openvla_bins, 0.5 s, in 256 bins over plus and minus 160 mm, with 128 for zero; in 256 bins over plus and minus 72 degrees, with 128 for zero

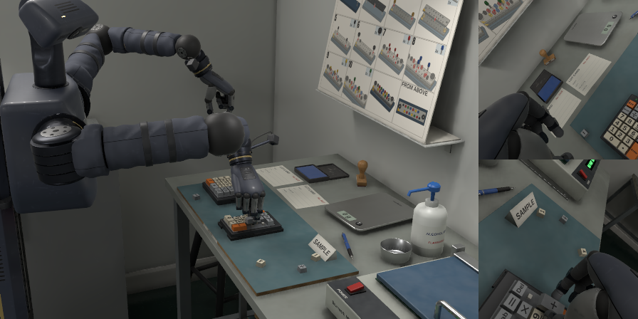R 35 146 1645, -2 91 42, 35 40 -85, 6, tips 15 31 124, 16 60 125, 6 44 73, -10 40 65, -22 39 59. L -60 -129 1901, -9 93 37, -100 -8 -5, 11, tips 15 -28 125, 15 -65 126, 6 -44 74, -10 -40 66, -21 -39 59. Base. Camera 793, 1 -93 -36

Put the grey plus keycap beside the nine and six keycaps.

128 131 129 129 128 129 10 128 128 128 128 128 128 128 128 128 128 128 128 128 128 128 128 128 128 128 128 128 29 128 128 128 128 128 128 128 128 128 128 128 128 128 128 128 128 128 128
